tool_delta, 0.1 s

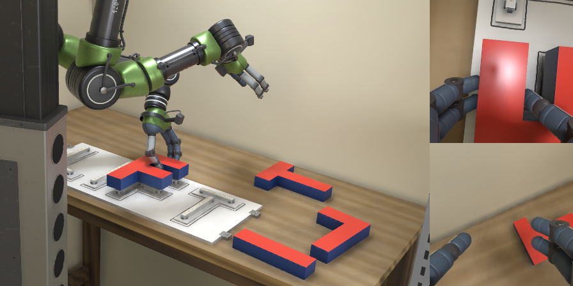R 140 535 1746, 57 71 41, 58 0 -81, 65, tips 0 -42 146, 12 40 147, -12 40 147. L -76 735 1652, 29 94 -18, -52 0 -85, 40, tips 0 28 145, 12 -29 146, -12 -29 146. Base. Camera 796, 3 38 93, 100 -7 0

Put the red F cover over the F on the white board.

R500500500500500500501t500500500i500500500m500500500 L497502513499500503485t500477492i500519494m500519495 B500500500
